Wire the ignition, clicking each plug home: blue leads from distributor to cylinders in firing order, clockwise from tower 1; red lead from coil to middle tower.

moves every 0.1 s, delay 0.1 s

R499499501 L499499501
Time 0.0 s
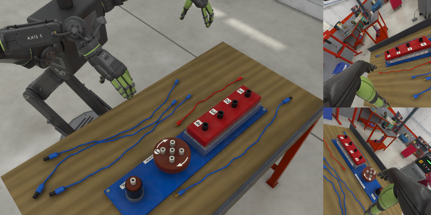C550 R462667418500600500590500456096t515488623i521606624m504606625r487607622l472604602e366624408 L535668515500600500410500543096t515512623i521394624m504394625r487393622l472396602e503656592

R499496501 L499496501
R499490501e500491500 L499490501e500491500
R499482501e500482500 L499482500e500482500
R499475500e500477500 L499475500e500477499
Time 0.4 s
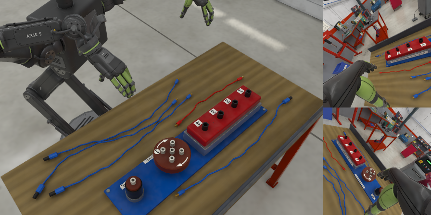C550 R462664418500600500590500456096t515488623i521606624m504606625r487607622l472604602e366623409 L534665515500600500410500543096t515512623i521394624m504394625r487393622l472396602e503655592

R499472500e500477501 L499472501e500476498
R499474501e500478501 L499474501e500478499
R499479501e501480500 L499479501e500480500
R499480501e501480500 L499481501e500481500
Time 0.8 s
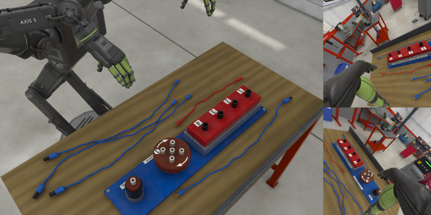C550 R462652418500600500590500456096t515488623i521606624m504606625r487607622l472604602e366611409 L535653515500600500410500543096t515512623i521394624m504394625r487393622l472396602e503642592

R499482501e501480499 L499482501e500481501
R499487501e500483498 L499487501e500484502
hold
hold
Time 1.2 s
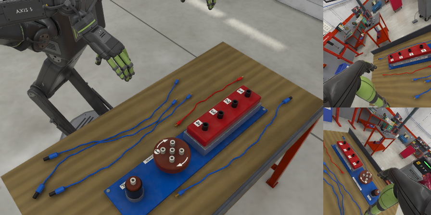C550 R462647418500600500590500456096t515488623i521606624m504606625r487607622l472604602e366604408 L535648515500600500410500543096t515512623i521394624m504394625r487393622l472396602e503636592

hold
hold
hold
hold
Li499500500m500513500r500505501
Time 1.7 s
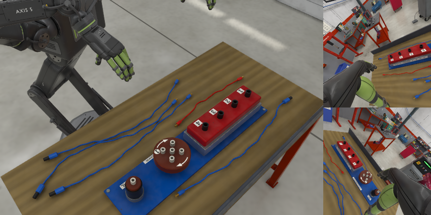C550 R462647418500600500590500456096t515488623i521606624m504606625r487607622l472604602e366604408 L535648515500600500410500543096t515512623i521394624m504394625r487393622l472396602e503636592

Li497500500m500539491r500528499l501515506
Li495500500m501557468r501560478l505546502
Li495500500m502547453r502559452l507563478
Lm502524459r503535447l506548454
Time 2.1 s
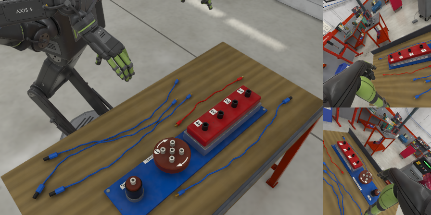C550 R462647418500600500590500456096t515488623i521606624m504606625r487607622l472604602e366604408 L535648515500600500410500543074t515512623i517395624m505451596r488451601l475441604e503636592

Lr502509466l503520458
Ll500500479
Lr500500497l500498494
Ll500499497
